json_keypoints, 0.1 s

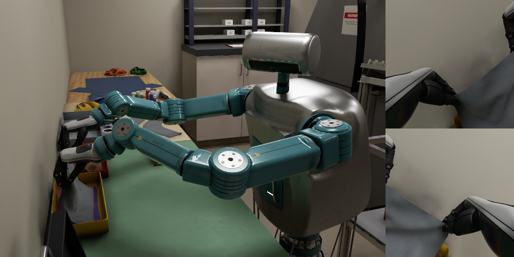R 767 -162 148, 36 17 -92, 93 0 37, 0, tips 15 43 125, 25 49 125, 4 48 126. L 768 44 144, 37 -18 -91, -93 1 -38, 0, tips 12 -42 126, 21 -49 125, 4 -49 126. Base. Camera 701 1020 589, -27 -91 -31, -96 28 0
{"right": {"points": [723.2, -182.4, 257.5, 757.7, -162.3, 143.9, 776.3, -162.4, 151.3], "thumb": [14.8, 42.6, 125.2], "index": [24.8, 49.1, 125.4], "middle": [3.8, 47.7, 125.7]}, "left": {"points": [724.3, 65.6, 253.9, 759.2, 44.3, 140.6, 777.7, 44.1, 148.1], "thumb": [11.9, -41.6, 125.6], "index": [21.3, -49.1, 125.3], "middle": [4.2, -48.9, 126.0]}, "base": [0.0, 0.0, 0.000]}

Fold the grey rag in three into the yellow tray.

{"right": {"points": [732.6, -181.9, 249.0, 767.3, -161.7, 135.5, 785.9, -161.8, 142.9], "thumb": [17.2, 64.3, 116.0], "index": [19.6, 35.9, 119.8], "middle": [4.6, 39.4, 121.1]}, "left": {"points": [733.5, 66.0, 245.8, 768.6, 44.6, 132.6, 787.2, 44.5, 140.2], "thumb": [17.8, -67.6, 116.2], "index": [19.0, -35.6, 119.0], "middle": [4.8, -40.5, 121.9]}}
